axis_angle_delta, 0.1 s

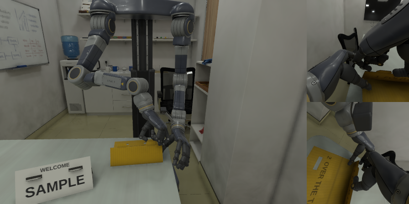R 471 -2 63, 23 -29 -93, 34 92 -20, 26, tips 16 18 106, 16 75 107, 6 44 74, -10 41 66, -21 39 59. L 518 50 26, 49 -60 -63, -87 -36 -34, 96, tips 25 13 123, 21 -106 124, 4 -106 125, -13 -107 122, -28 -104 102. Base. Camera 1019 -70 421, -94 12 -31, 13 99 1

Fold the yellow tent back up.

right position: -1.2 0.0 1.2; rotation: -0.34 0.54 0.77 0.7; gripper: 2.7; thumb: 0.0 0.0 0.0; index: -0.1 0.1 0.1; middle: 0.0 0.0 0.1; ring: 0.0 0.0 0.0; little: -0.1 0.0 0.0
left position: -0.3 0.5 -1.9; rotation: 0.93 -0.34 -0.12 3.5; thumb: -3.3 0.4 -0.7; index: 0.0 0.0 0.0; middle: 0.0 0.0 0.0
base: 0.0 0.0 0.0
